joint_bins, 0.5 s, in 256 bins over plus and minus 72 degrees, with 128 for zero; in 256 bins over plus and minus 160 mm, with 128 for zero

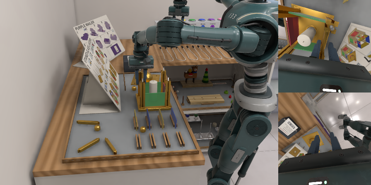R joints 122 71 -108 115 -75 97 -46, 382 -326 284, 0 0 -100, -100 1 0, 32. L joints 100 27 -113 91 -81 71 -9, 490 116 133, 0 0 -100, 94 35 0, 24. Torso joints 488. Base. Camera 206 1215 665, 23 -86 -46, -97 -25 -1

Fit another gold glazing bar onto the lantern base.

128 128 128 128 128 128 128 74 133 142 128 117 133 125 144 55 128 128 128 128
